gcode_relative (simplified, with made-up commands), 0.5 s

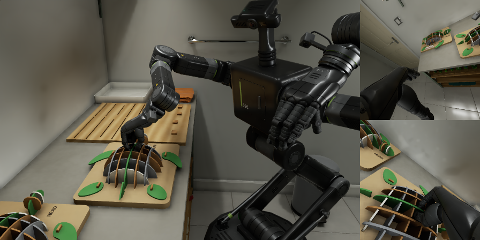R 586 -15 886, 5 -3 -100, 82 -57 6, 0, tips 15 37 124, 16 56 125, 6 44 69, -10 40 61, -22 40 55. L 378 472 1109, 0 0 -100, -100 0 0, 96, tips 15 12 123, 21 -106 124, 4 -106 125, -13 -107 122, -28 -104 102. Base. Camera 818 863 1362, -39 -84 -38, -90 43 -1

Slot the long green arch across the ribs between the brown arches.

T1 G91 G1 X-15.2 Y-8.0 Z49.1 A0.0 B0.0 C0.0 S10.5
T1 M100 (thumb) -0.1 -7.7 0.1
T1 M100 (index) -0.9 6.2 -0.3
T1 M100 (middle) 0.1 0.0 3.7
T1 M100 (ring) 0.1 -0.1 3.7
T1 M100 (little) 0.8 -1.3 4.1
T2 G91 G1 X0.0 Y0.3 Z-0.1
